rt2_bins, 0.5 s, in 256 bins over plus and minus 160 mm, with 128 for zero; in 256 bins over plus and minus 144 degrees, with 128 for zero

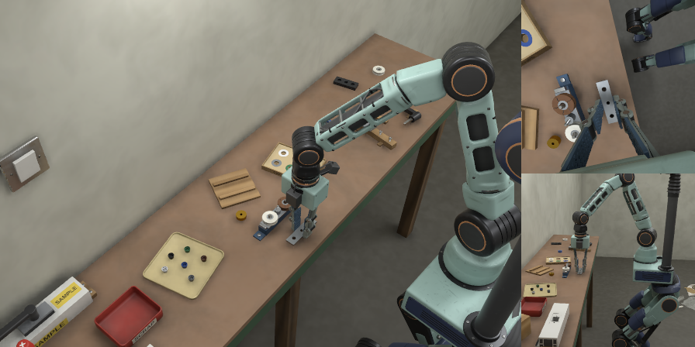R 393 185 29, 0 -1 -100, -100 -5 0, 23. Base. Camera -153 900 1186, 47 -49 -73, -72 -69 0

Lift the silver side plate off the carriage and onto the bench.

0 128 128 121 128 128 128 254 128 128 128
